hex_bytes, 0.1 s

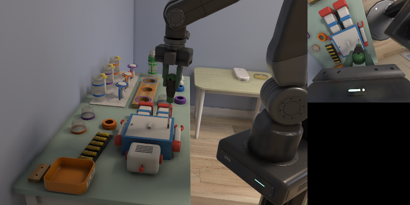R 73 333 813, 0 100 0, 92 0 -39, 31. Base. Camera 585, 2 45 89, 100 -4 0

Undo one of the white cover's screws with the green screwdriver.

8038038007FA7F5580CE5800800800
